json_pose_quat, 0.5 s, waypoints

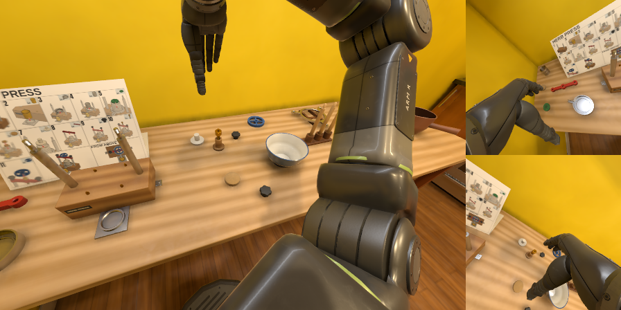R 399 -248 366, 0 0 -100, 87 -50 0, 96, tips 15 -12 123, 21 106 124, 4 106 125, -13 107 122, -28 104 102. L 491 361 371, 0 0 -100, -100 0 0, 96, tips 15 12 123, 21 -106 124, 4 -106 125, -13 -107 122, -28 -104 102. Base. Head -42 42. Camera 87 -55 495, 51 -50 -70, -67 -74 5
{"right": {"position": [0.399, -0.248, 0.366], "rotation": [0.002, -0.865, -0.502, 0.000], "gripper": 0.096, "thumb": [0.015, -0.012, 0.123], "index": [0.021, 0.106, 0.124], "middle": [0.004, 0.106, 0.125], "ring": [-0.013, 0.107, 0.122], "little": [-0.028, 0.104, 0.102]}, "left": {"position": [0.491, 0.361, 0.371], "rotation": [0.002, 0.708, -0.707, 0.001], "gripper": 0.096, "thumb": [0.015, 0.012, 0.123], "index": [0.021, -0.106, 0.124], "middle": [0.004, -0.106, 0.125], "ring": [-0.013, -0.107, 0.122], "little": [-0.028, -0.104, 0.102]}, "base": [0.000, 0.000, 0.000], "head": [-0.732, 0.731]}

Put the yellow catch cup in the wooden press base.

{"right": {"position": [0.380, -0.353, 0.323], "rotation": [0.000, -0.898, -0.440, 0.002]}, "left": {"position": [0.490, 0.360, 0.371], "rotation": [0.001, 0.708, -0.707, 0.000]}}
